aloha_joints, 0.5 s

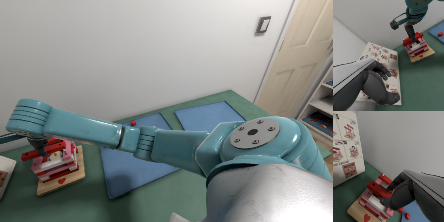R joints 58 17 -38 93 12 -97 67, 623 -158 155, 12 16 -98, 87 -50 2, 8, tips 17 31 124, 15 63 126, 7 45 63. L joints 74 24 -57 119 42 -107 61, 483 69 225, 0 0 -100, -99 16 0, 50, tips 15 -14 124, 21 -79 125, 4 -79 125. Torso joints 290. Base. Head -59 37. Camera 120 -74 559, 41 -68 -60, -86 -52 0
[1.287, 0.416, -0.989, 2.078, 0.737, -1.860, 1.073, 0.52, 0.015, -0.014, 0.124, 0.021, -0.079, 0.125, 0.004, -0.079, 0.125, 1.006, 0.294, -0.666, 1.614, 0.208, -1.686, 1.169, 0.08, 0.017, 0.031, 0.124, 0.015, 0.063, 0.126, 0.007, 0.045, 0.063, 0.290, 0.000, 0.000, 0.000, -1.028, 0.649]

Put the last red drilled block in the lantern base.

[1.287, 0.416, -0.988, 2.079, 0.737, -1.860, 1.072, 0.52, 0.015, -0.014, 0.124, 0.021, -0.080, 0.125, 0.004, -0.079, 0.125, 0.981, 0.308, -0.676, 1.612, 0.205, -1.636, 1.150, 0.00, 0.017, 0.045, 0.120, 0.018, 0.047, 0.121, 0.007, 0.045, 0.063, 0.290, 0.000, 0.000, 0.000, -1.025, 0.649]
